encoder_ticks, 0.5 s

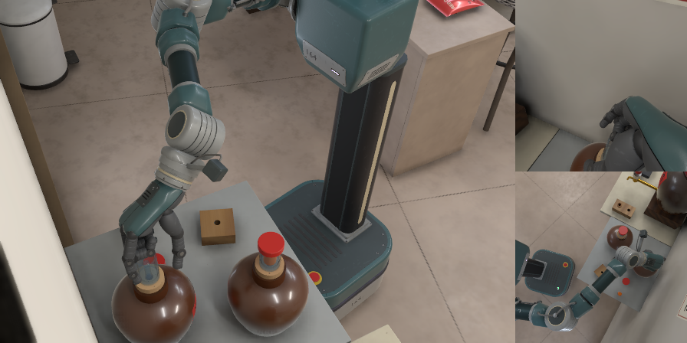R joints 106 -7 -102 57 -111 55 -86, 691 248 235, 18 42 -89, 98 -17 11, 34, tips 15 13 125, 14 80 125, 6 43 74, -10 40 66, -22 40 59. Torso joints 591. Base. Camera 918 738 1059, -44 -50 -75, -77 64 3
3253,1966,892,2697,790,2676,1067,34,15,13,125,14,80,125,6,43,74,-10,40,66,-22,40,59,591,0,0,2048

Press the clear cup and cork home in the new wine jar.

3197,1945,932,2674,721,2696,1059,34,15,13,125,14,80,125,6,44,73,-10,40,65,-21,39,58,590,0,0,2048
